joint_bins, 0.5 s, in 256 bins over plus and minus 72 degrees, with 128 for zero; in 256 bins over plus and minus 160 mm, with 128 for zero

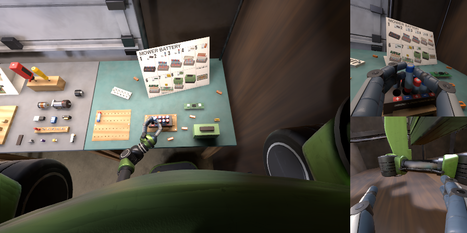R joints 0 -60 99 2 109 0, -2 -227 1275, -13 -2 99, -99 3 -13, 126, tips 0 -75 146, 12 74 147, -12 74 147. L joints -3 -23 76 114 -66 -39, 404 72 965, 94 -33 0, -33 -94 9, 12, tips 0 18 144, 12 -12 146, -12 -12 146. Torso joints 814. Base. Head -7 68. Camera 85 -7 1794, 37 -4 -93, -12 -99 0

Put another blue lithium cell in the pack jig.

128 128 128 128 128 128 255 128 128 128 128 128 128 128 128 128 130 130 125 126 127 127 0 128 128 128 128 128 128 128 128 128 128 128 128 128 128 128
